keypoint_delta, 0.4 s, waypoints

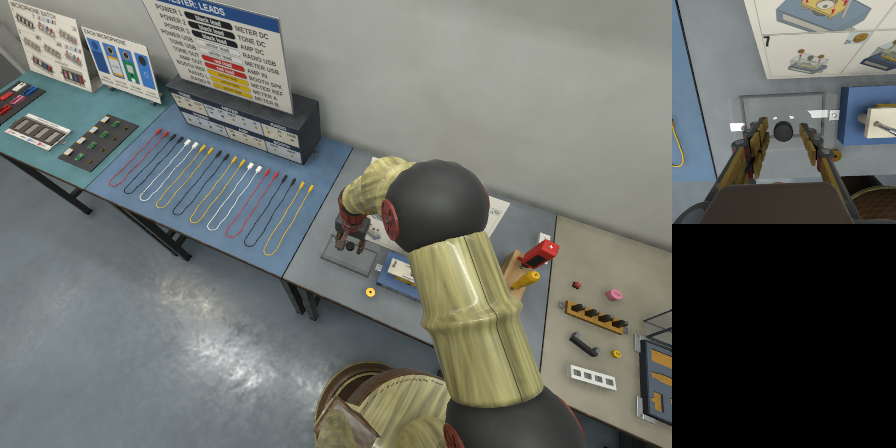R 49 899 402, 0 100 0, 91 0 -40, 50. Base. Camera 986, 0 88 47, 100 0 0

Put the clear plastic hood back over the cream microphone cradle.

R500500499531500489469500516
